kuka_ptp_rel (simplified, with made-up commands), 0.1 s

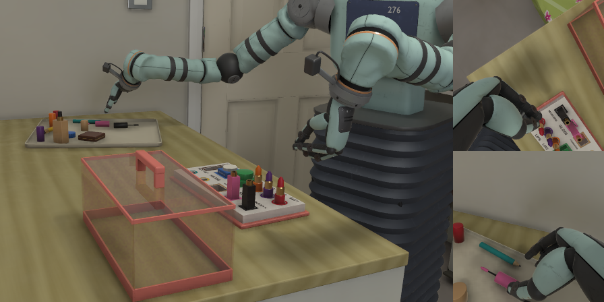R joints 13 50 14 76 31 -108 155, 389 -716 865, 35 -36 -87, -65 -76 6, 26, tips 13 13 104, 13 66 105, 5 37 62. L joints 71 24 -12 41 101 -125 143, 633 145 966, -9 -87 -48, -4 -48 88, 0, tips 10 -34 103, 18 -38 104, 3 -42 105. Torso joints 262. Base. Camera 1363 624 1195, -72 -64 -27, -67 74 4

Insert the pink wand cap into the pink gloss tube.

R: PTP_REL {A1 0.44, A2 -0.09, A3 -1.10, A4 -2.03, A5 -1.06, A6 2.27, A7 -0.14}
R: GRIP(21.2)
R: SET_thumb({thumb_x 0.0, thumb_y 5.1, thumb_z 0.0})
R: SET_index({index_x 0.0, index_y -4.8, index_z 0.7})
L: PTP_REL {A1 0.05, A2 -0.03, A3 -0.01, A4 -0.11, A5 -0.05, A6 0.05, A7 -0.06}
